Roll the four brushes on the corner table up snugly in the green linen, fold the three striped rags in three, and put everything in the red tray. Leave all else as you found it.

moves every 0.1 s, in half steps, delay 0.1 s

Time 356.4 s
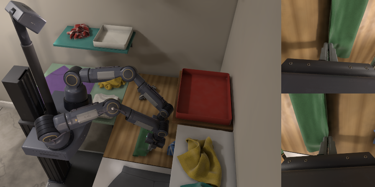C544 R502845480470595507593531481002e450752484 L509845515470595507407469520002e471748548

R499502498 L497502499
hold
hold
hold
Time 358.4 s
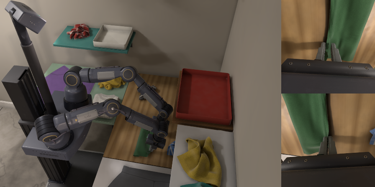C544 R504847480474596506594526480005e450753485 L511847515474596506406474520018e471748548

R502490499499500494510 L502492499499500494503
R501490497499500491500 L502492499498500492500
R502490499499500491500 L502490499498500492500
R499484498498500489500 L500482500497500488500
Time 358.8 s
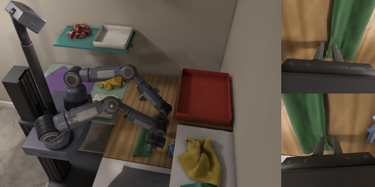C544 R504845480479598505596522480022e449750487 L512846514479598504404478520021e471746549

R497474499495500484500 L496474500498500485500
R496468500496500481500 L494470501496500481500
R493472500496500481493 L495470499496500481493e488456523
R488482500498500485500 L488482500496500486500
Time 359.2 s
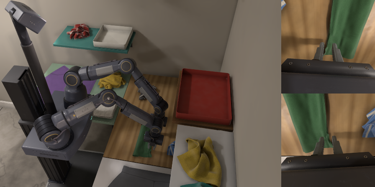C544 R504840480490599502597510479022e445743492 L512841515490600502403490521021e469737553

R483492503498500489487 L482492501498500489487
R479498504497500490500e484478517 L479498504499500491500
R477498505497500490478 L479498504497500490488
R475498506499500491500 L477498505497500490500
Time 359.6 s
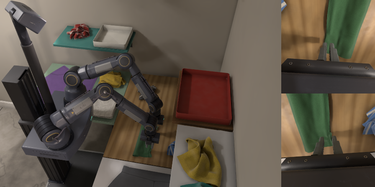C544 R501839481499600500598501479022e440736497 L508839515498600500402498521000e467730556

R479500504499500491500 L477498505499500491500
R486500499
hold
hold
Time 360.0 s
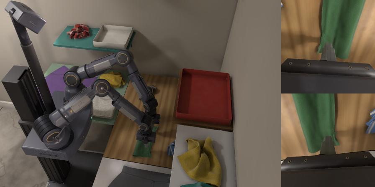C544 R497839481504600500598496479000e437732500 L505839516504600500402504521000e465725557

L497500499
hold
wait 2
R491490477507500500515 L486496497500500500515
R485484455514500501530 L475492494500500500530
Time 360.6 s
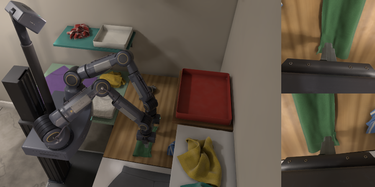C544 R497839481503600500598497479000e437732500 L505839516503600500402503521000e465725557

R482480443519500500500 L471490492
R480482444521498499540 L473492491500500500531
R480484451522500498500 L472498482
R481488458521500496524 L470500474500500500507
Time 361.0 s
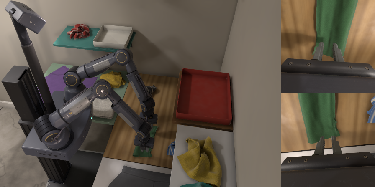C544 R494836471503599512598499479026e441724488 L500838514503600499402503521032e464722556

R482488462520500495500 L468502470
R482490462520500495510 L471502468500500500504
R482490462521500496500 L470504469
R482490462521500496510 L470504469500500500505
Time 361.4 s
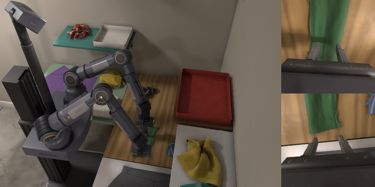C544 R491834462506596527598499479060e444717473 L494839508503600499402503521043e463721551

R480490463519500496500 L470502469
R480490463520500495510 L471504471
R481492469521500496500 L481516481
R484496477519500496503 L492526495
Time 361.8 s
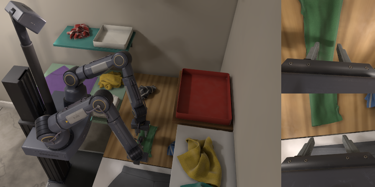C544 R487832454509591541598500479080e445715458 L488840502503600499402503521048e462720545

R489500486512500497500 L498524501
R493500492509500499503 L498518501499500498497
R496498493509500499500 L500516500
R498498492508500498504 L498514501
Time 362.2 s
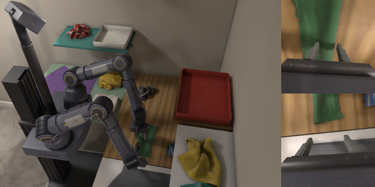C544 R485832451511585551598500479086e445716449 L487845501503600499402504521048e463723543

R498498492508500498500 L498514501
R497498495506500499500 L498514501
R498498497504500500500
L498502501
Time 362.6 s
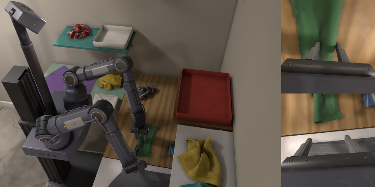C544 R484832449512582555598500479090e446717444 L487848501504600499402504521045e464725541

hold
hold
R497500499
hold
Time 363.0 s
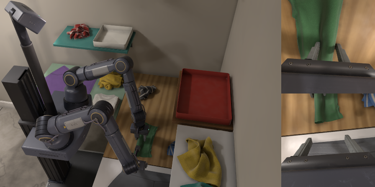C544 R485831449512582556598500479090e446717444 L488849501504600499402504521045e464726541

hold
R498498501
hold
R498498504
hold
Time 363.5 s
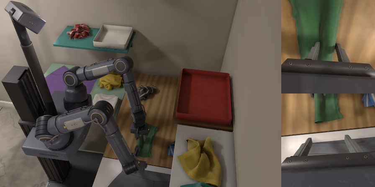C544 R484832449512582556598500479090e446717444 L487849501504600499402504521045e464726541

hold
hold
L498498501500500500497
hold
hold
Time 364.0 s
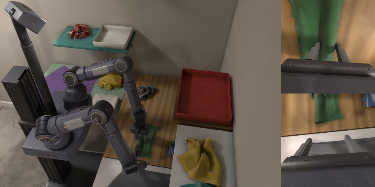C544 R484832449512582556598500479090e446717444 L487849501504600499402504521045e464725541

L497498499500500500497
hold
L498500501500500500497
L498500501
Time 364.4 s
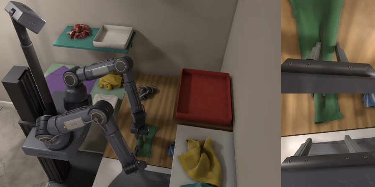C544 R484832449512582556598500479090e446717444 L487849501504600499402504521039e464725541

L498500501500500500497
hold
L498498501500500500497
hold
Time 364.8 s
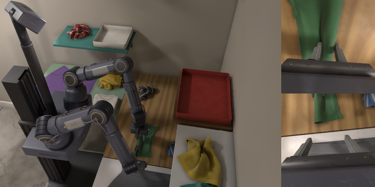C544 R484832449512582556598500479090e446717444 L487849501504600499402504521034e464726541

L498498501500500500497
hold
L494500501500500500497
L498500501500500500497
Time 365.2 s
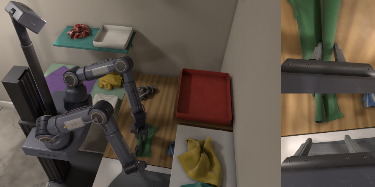C544 R484832449512582556598500479090e446717444 L488849501504600499402504521030e464725541

hold
L498498501500500500497
hold
L498498501500500500497
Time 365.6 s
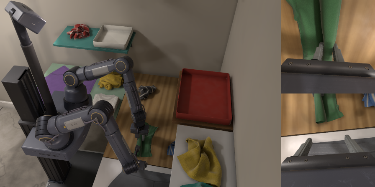C544 R484832449512582556598500479090e446717444 L487849501503600499402504521024e464726541

hold
L500500500500500500497
hold
hold
hold
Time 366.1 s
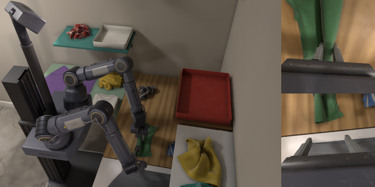C544 R484832449512582556598500479090e446717444 L488849501503600499402503521023e465726542

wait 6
L498498501
L498496501
L497494499
L497492499
L498490501
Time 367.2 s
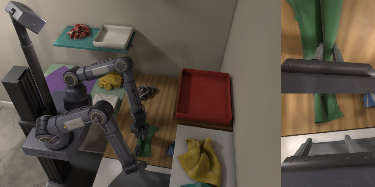C544 R484832449512582556598500479090e446717444 L487848501503600499402503521023e464725542

L498490501
L498490501
L498490501501500502500
L498488501
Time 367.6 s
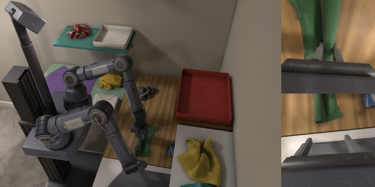C544 R484832449512582556598500479090e446717444 L487846501503600499402503521023e464724542

L498488501499500503500
L496486500
L496486500501500502500
L494484501501500502500
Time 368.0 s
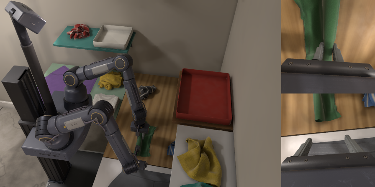C544 R484832449512582556598500479090e446717444 L487844501501600500402502521023e464723544

L494484501499500503500
L494484501500500504500
L492484502501500506500
L490482503
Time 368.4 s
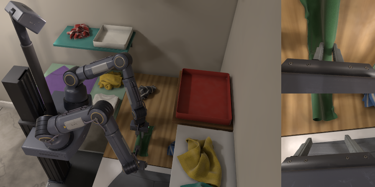C544 R484832449512582556598500479090e446717444 L486841501499600500402499521023e463722545

L488482503500500504500
L488480503501500506500
L488480503501500506500
L485480502501500506500
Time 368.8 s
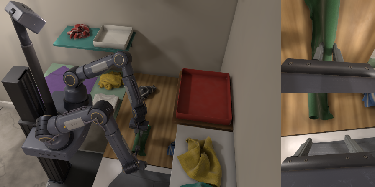C544 R484832449512582556598500479090e446717444 L484837502495600501402495521023e462720547

L483482503501500506500
L484484505
L484486505500500504500
L485486502501500506500
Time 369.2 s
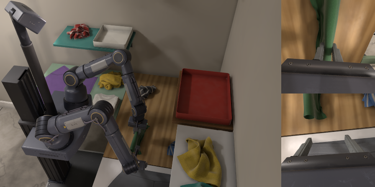C544 R484832449512582556598500479090e446717444 L481834503491600502403491521020e462718549

L489490502
hold
hold
hold
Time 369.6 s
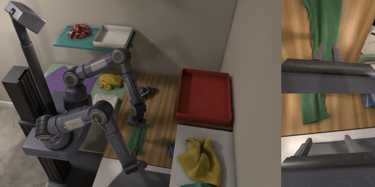C544 R484832449512582556598500479090e446717444 L479832503489599502403488521020e461717549

hold
hold
R500504516488500503486 L507502512499500498500
R504508533475500506473 L517504525500500496500
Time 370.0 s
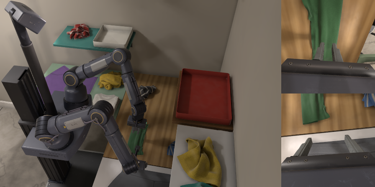C544 R484832449512582555598500479090e446717444 L480832503489599502403489521020e461717549

R505512546471500506500 L523506535499500494500
R504514549471500506460 L525508537499500494500
R502516550471500506500 L526510536499500494500
R503516552471500506469 L528512535499500494500
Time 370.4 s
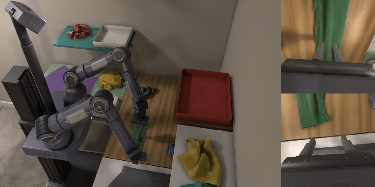C544 R486835459507592537598501479063e445716460 L485834510493600501402493520020e461717553

R506518552473500505500 L526516531500500496500
R504520553474498507488 L524520528
R504520553476498507500 L522524524501500497500
R504520553477500509490 L523526523
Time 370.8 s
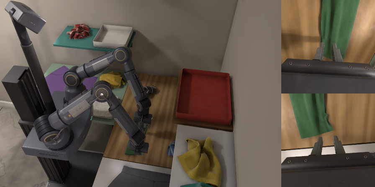C544 R487839470503598518598501480030e442720481 L491838516495600501402495521020e462720557

R502520550475500508500 L520526521
R503518543476500507500 L518522517499500498500
R501510525486500504500 L509512511
hold
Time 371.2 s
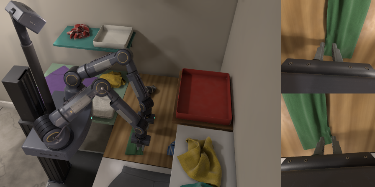C544 R488843480497600501598503480020e437730499 L495843521496600501402496521020e464724559

hold
hold
R497498499
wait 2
R498500497
hold
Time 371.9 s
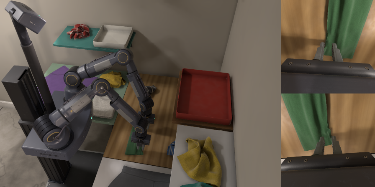C544 R488843480497600501598503479020e436731501 L495843521496600501402496521020e465725559

hold
hold
R499506498 L499506498
R499516498 L497516499
R500520500 L497520499
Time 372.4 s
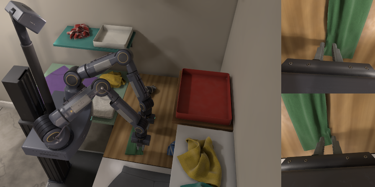C544 R488844480497600501598503479020e436731501 L495844521497600501402496521020e465725559

R500518500 L497518499
R499512498 L497514499
R499508498 L499508498
R499506498 L499504498
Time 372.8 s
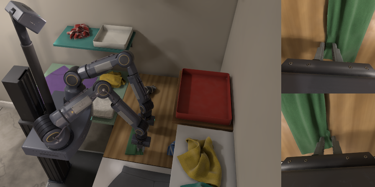C544 R488848480497600501598503479020e438734500 L495848521496600501402496521020e466728558

R497506499 L497504499
hold
hold
R497504499501500502496 L497502499500500500496
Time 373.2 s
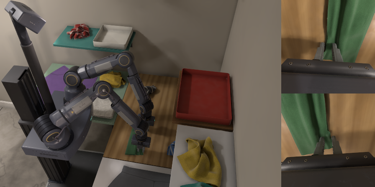C544 R488849480497600501598503479020e438735500 L495849521497600501402497521020e466729558

hold
hold
R497504499500500500500 L497502499500500500496
R497504499500500500496
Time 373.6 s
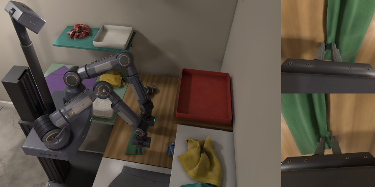C544 R488849480497600501598503480016e438735500 L495849521497600500402497521013e466729558

R497502499500500500496 L500502500500500500497
R496502500500500500496
L497502499500500500497
R496502498501500502497 L497502499
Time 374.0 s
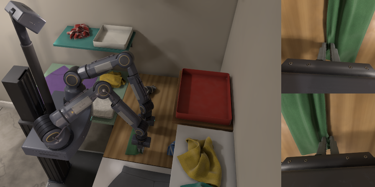C544 R488849480497600501598503480009e438735501 L495849521496600500402496521005e466729558

R496502498 L497502499502500499497
R497502499500500500497
L497502499500500500500
hold
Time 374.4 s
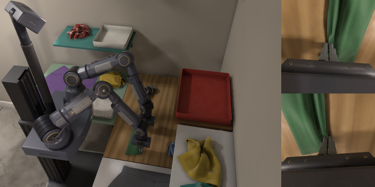C544 R488849480497600501598503480002e438735500 L495849521497600501402497521002e466728557

hold
R497498499 L497498499500500500506
R497494499500500500506 L497494499
R496486498 L496486500
R495476499 L496476500
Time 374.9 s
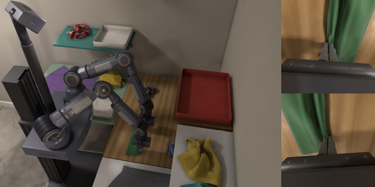C544 R488849480497600501598503480002e438735501 L495849521497600501402497521002e466728558

R493458500 L493458500
R493444500 L491444501
R487442501 L488440500
R483448503 L482448501501500497500
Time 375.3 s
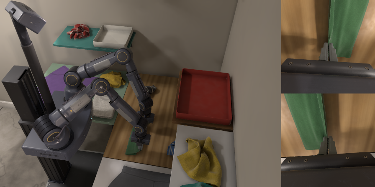C544 R487841480497600501598503479002e435729501 L494841521497600500402497520002e463722560

R476454503499500498500 L477454505
R472460503 L473458505
R468462505501500497500 L468462505499500498500
R466466506501500497500 L466466506
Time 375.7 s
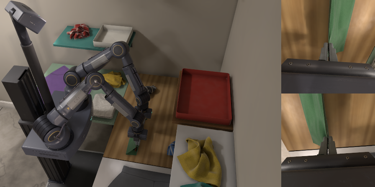C544 R483831481498600500598502479002e429721503 L490831522498600501402498521002e458713562

R462472507499500498500 L462472507501500497500
R459476506499500498500 L458476507
R456482508498500497500 L456484508499500498500
R454488509498500497500 L454488509498500497500
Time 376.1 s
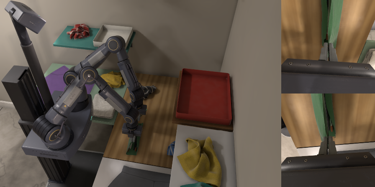C544 R475824483500600500598500479002e421714505 L482825523500600500402500521002e453705563

R454492509500500496500 L454492509499500494500
R459494506500500496500 L460494508
R476496503 L476496503
hold
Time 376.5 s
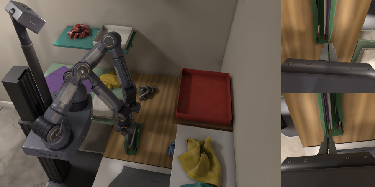C544 R466823485503600500598497479002e414709508 L473823525503600499402503520002e448700563

hold
hold
hold
R480502502501500502500 L482500501
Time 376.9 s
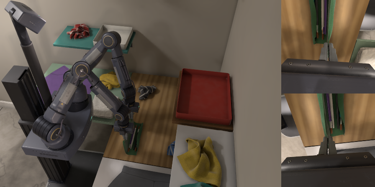C544 R466823485503600499598497479002e413708508 L472823526503600499402503520002e448699563

R464504506502500503500e492490498 L466504506501500502500
R454508509500500504500e487488498 L454508509502500503500
R451510508500500504500e488492500 L451510508501500506500
R453516507501500506500e493500504 L451516508501500506500
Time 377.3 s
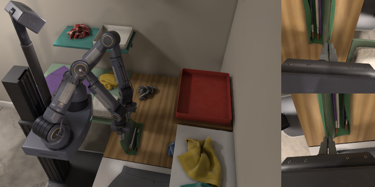C544 R459824486501600500598499479002e411707508 L467824527502600500402502520002e447698563

R454524509502500508500 L452524510502500508500
R456530508502500511500 L456530508502500511500
R459534506503500510500 L459534506502500511500
R464538506502500508500 L464538506502500508500e526528484
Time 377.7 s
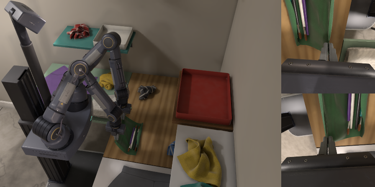C544 R450829488495600501598505479002e411707509 L457829529495600501402495521002e448700561

R470540504501500506500 L468540505501500506500
R474540504501500506500 L474540504501500506500
R479538504501500506500 L480538502501500506500
R487536501501500506500 L487536501
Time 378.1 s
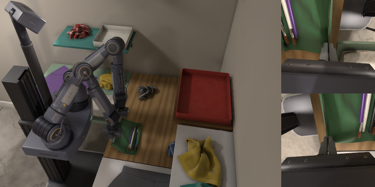C544 R444837489490599502597510479002e415712509 L450838530490599502403490520002e454706557

R491536501 L492534502502500503500
R493532500501500502500 L494530501
R496526500501500502500 L494526501501500502500
R497514499 L495514499
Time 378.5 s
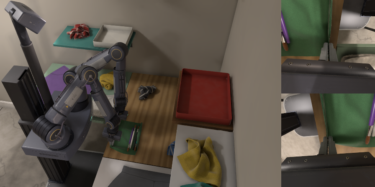C544 R442845490487599503597514479002e420717509 L449845531487599503403486520002e458712552

L499504498
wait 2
L497498499
R497498499500500500510 L497498499500500500510
R497498499500500500508 L497498499500500500508
L499498498
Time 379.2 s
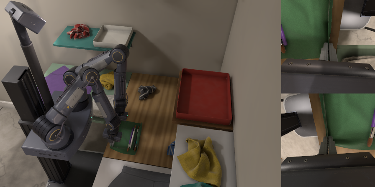C544 R441847490486599503597514479002e421719509 L448847531487599503403486520002e459714551

hold
hold
hold
R499498498500500500510 L497498499500500500510
